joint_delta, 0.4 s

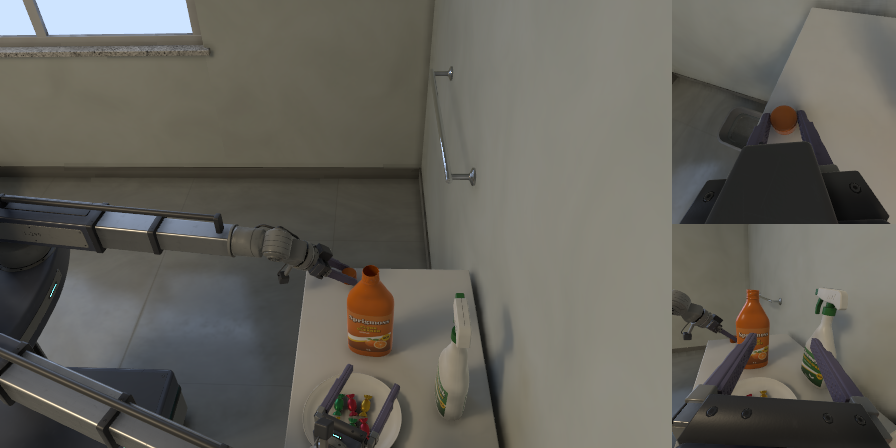R joints 21 221 221 90 -86 90, 937 -259 187, 42 91 0, 91 -42 0, 80. L joints -7 124 154 -28 -53 40, 878 158 19, 65 29 -70, 41 -91 0, 39. Torso joints 498. Camera 935 -823 1065, -6 75 -66, 100 5 -3

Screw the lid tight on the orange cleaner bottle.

R500500500499500500500 L499500500501499500493 T502
